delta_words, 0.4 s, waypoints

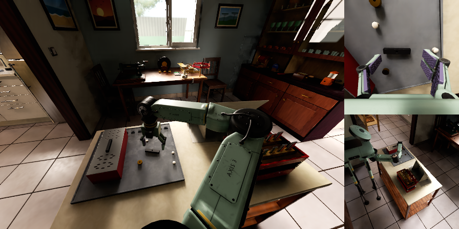R -100 501 417, 1 100 0, 99 -1 -13, 96. Base. Camera 572, 0 58 82, 100 0 0

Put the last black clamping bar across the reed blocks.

R left 13 down 20 away 1 tipaway 0 B500500500
